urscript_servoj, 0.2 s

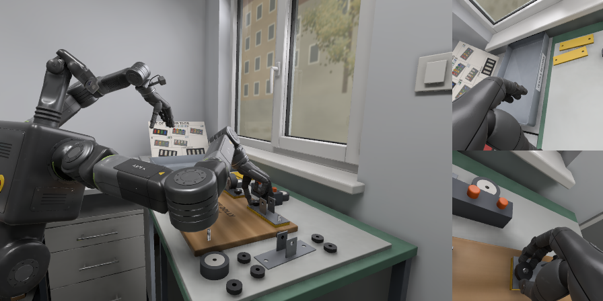R joints -26 83 58 117 55 -96 74, 435 -544 56, 0 0 -100, 52 -85 0, 18, tips 9 30 123, 25 63 125, 5 63 124, -10 43 56, -22 42 51. L joints 146 4 -84 83 91 -96 80, 497 -86 278, 0 0 -100, -100 0 0, 96, tips 15 12 123, 21 -106 124, 4 -106 125, -13 -107 122, -28 -104 102. Torso joints 104. Base. Camera -259 -816 335, 86 48 -15, 49 -87 2
servoj([-0.4615, 1.4551, 1.0069, 2.0375, 0.9651, -1.6763, 1.2872]) # right
rq_move(207) # right
set_thumb([0.009, 0.030, 0.123]) # right
set_index([0.025, 0.063, 0.125]) # right
set_middle([0.005, 0.063, 0.124]) # right
set_ring([-0.010, 0.043, 0.056]) # right
set_little([-0.022, 0.042, 0.051]) # right
servoj([2.5408, 0.0616, -1.4694, 1.4492, 1.5808, -1.6760, 1.3903]) # left
rq_move(0) # left
set_thumb([0.015, 0.012, 0.123]) # left
set_index([0.021, -0.106, 0.124]) # left
set_middle([0.004, -0.106, 0.125]) # left
set_ring([-0.013, -0.107, 0.122]) # left
set_little([-0.028, -0.104, 0.102]) # left
set_torso([0.104])
set_base([0.000, 0.000, 0.0000])

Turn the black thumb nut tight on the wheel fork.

servoj([-0.4626, 1.5056, 0.9836, 2.0180, 0.9688, -1.7439, 1.4346]) # right
rq_move(247) # right
set_thumb([0.024, 0.063, 0.108]) # right
set_index([0.021, 0.047, 0.118]) # right
set_middle([0.005, 0.050, 0.118]) # right
set_ring([-0.010, 0.042, 0.056]) # right
set_little([-0.021, 0.041, 0.051]) # right
servoj([2.5413, 0.0619, -1.4690, 1.4501, 1.5812, -1.6763, 1.3911]) # left
set_base([0.000, 0.000, 0.0003])
